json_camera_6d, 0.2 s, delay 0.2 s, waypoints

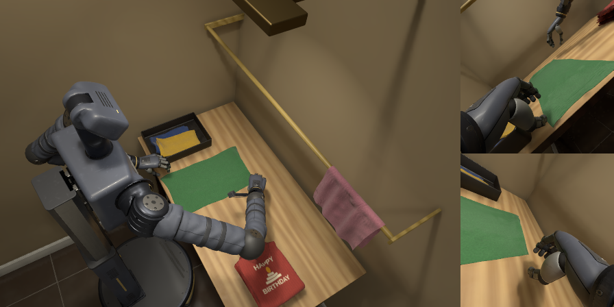R 102 154 1584, 0 32 95, 14 -94 32, 33, tips 15 23 124, 21 71 125, 4 71 125, -13 71 122, -28 73 109. L -324 90 1637, 39 45 80, -89 42 19, 39, tips 15 -20 124, 21 -74 125, 4 -74 125, -12 -75 121, -28 -76 110. Base. Camera 2248, 4 -59 -81
{"right": {"position": [0.102, 0.154, 1.584], "rotation": [-0.990, -0.136, 0.045, 0.143, -0.937, 0.319], "gripper": 0.033, "thumb": [0.015, 0.023, 0.124], "index": [0.021, 0.071, 0.125], "middle": [0.004, 0.071, 0.125], "ring": [-0.013, 0.071, 0.122], "little": [-0.028, 0.073, 0.109]}, "left": {"position": [-0.324, 0.090, 1.637], "rotation": [0.249, 0.787, -0.564, -0.888, 0.418, 0.191], "gripper": 0.039, "thumb": [0.015, -0.020, 0.124], "index": [0.021, -0.074, 0.125], "middle": [0.004, -0.074, 0.125], "ring": [-0.012, -0.075, 0.121], "little": [-0.028, -0.076, 0.110]}, "base": [0.000, 0.000, 0.000]}

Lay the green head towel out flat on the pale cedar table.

{"right": {"position": [0.051, 0.168, 1.555], "rotation": [-0.978, -0.190, 0.088, 0.208, -0.920, 0.333], "gripper": 0.035, "thumb": [0.015, 0.023, 0.124], "index": [0.021, 0.072, 0.125], "middle": [0.004, 0.071, 0.125], "ring": [-0.013, 0.072, 0.122], "little": [-0.028, 0.074, 0.109]}, "left": {"position": [-0.324, 0.090, 1.637], "rotation": [0.242, 0.791, -0.561, -0.888, 0.414, 0.202], "gripper": 0.039, "thumb": [0.015, -0.020, 0.124], "index": [0.021, -0.074, 0.125], "middle": [0.004, -0.074, 0.125], "ring": [-0.012, -0.075, 0.121], "little": [-0.028, -0.077, 0.110]}, "base": [0.000, 0.000, 0.000]}
